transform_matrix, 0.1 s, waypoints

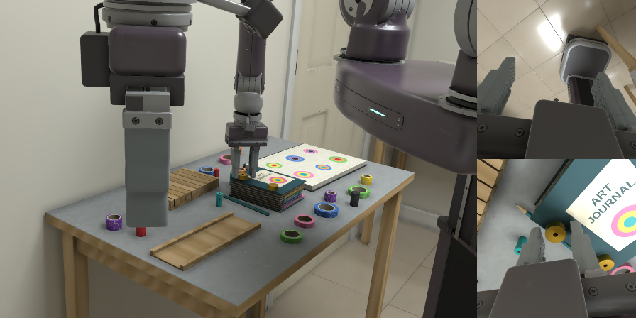R 228 -461 71, 0 1 -100, -100 -7 0, 33. L 466 338 361, 0 0 -100, 0 -100 0, 94. Base. Camera 466 727 515, -17 -93 -32, -98 16 6
right matrix: 0.069 -0.998 -0.002 0.228 -0.998 -0.069 0.013 -0.461 -0.013 0.001 -1.000 0.071; gripper: 0.033
left matrix: 1.000 0.000 -0.002 0.466 0.000 -1.000 0.000 0.338 -0.002 0.000 -1.000 0.361; gripper: 0.094
base: 0.000 0.000 0.000

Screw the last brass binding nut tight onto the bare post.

right matrix: 0.697 -0.717 -0.002 0.228 -0.717 -0.697 0.007 -0.461 -0.006 -0.003 -1.000 0.072
left matrix: 1.000 0.000 -0.001 0.466 0.000 -1.000 -0.001 0.338 -0.001 0.001 -1.000 0.361
